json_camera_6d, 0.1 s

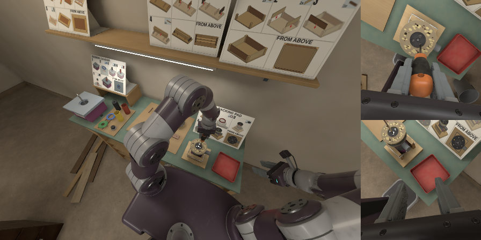R 383 228 581, -29 10 95, 87 -39 31, 50. L 143 99 735, 1 60 80, 99 10 -8, 33. Base. Camera 977, 0 -61 -80
{"right": {"position": [0.383, 0.228, 0.581], "rotation": [-0.405, -0.914, -0.025, 0.866, -0.392, 0.309], "gripper": 0.050}, "left": {"position": [0.143, 0.099, 0.735], "rotation": [0.125, -0.796, 0.592, 0.992, 0.096, -0.080], "gripper": 0.033}, "base": [0.000, 0.000, 0.000]}

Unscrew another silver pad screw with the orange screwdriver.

{"right": {"position": [0.383, 0.228, 0.581], "rotation": [-0.405, -0.914, -0.026, 0.866, -0.392, 0.309], "gripper": 0.050}, "left": {"position": [0.144, 0.101, 0.736], "rotation": [0.472, -0.707, 0.526, 0.882, 0.373, -0.289], "gripper": 0.000}, "base": [0.000, 0.000, 0.000]}
